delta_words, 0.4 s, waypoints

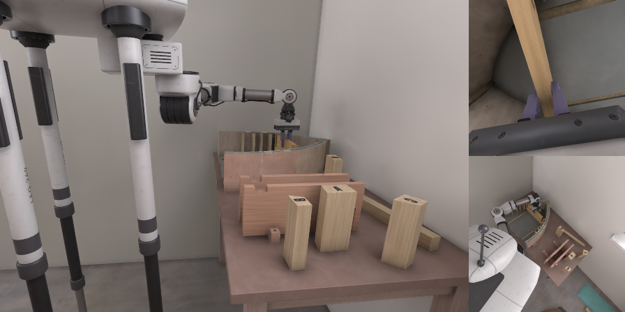R 248 260 1150, 1 100 0, -99 1 -11, 18. Base. Camera 386, 1 27 96, 100 -2 0

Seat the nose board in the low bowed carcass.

R down 16 tipaway 0 close 18 B500500500
